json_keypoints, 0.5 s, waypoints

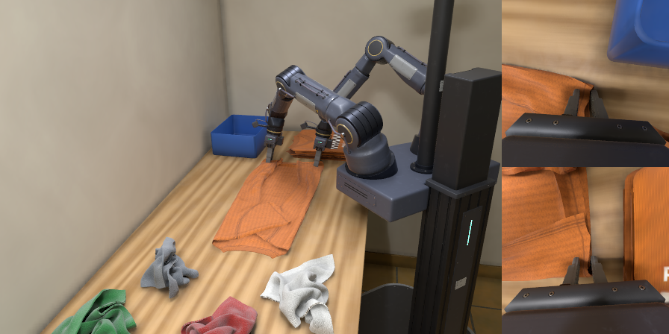R 493 57 16, 3 22 -98, 72 -68 -13, 21. L 637 209 16, 2 22 -98, 72 -68 -13, 21. Base. Camera -958 1064 809, 82 -39 -41, -45 -89 -5
{"right": {"points": [489.1, 30.9, 133.1, 478.0, 70.8, 18.6, 507.8, 42.7, 13.3]}, "left": {"points": [633.7, 183.1, 133.2, 651.5, 195.2, 13.4, 621.7, 223.0, 18.8]}, "base": [0.0, 0.0, 0.000]}

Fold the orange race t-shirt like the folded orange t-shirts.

{"right": {"points": [489.0, 31.4, 130.6, 476.3, 72.6, 17.3, 501.1, 49.2, 11.3]}, "left": {"points": [633.7, 183.0, 130.7, 645.6, 200.4, 11.3, 620.3, 224.0, 17.4]}}
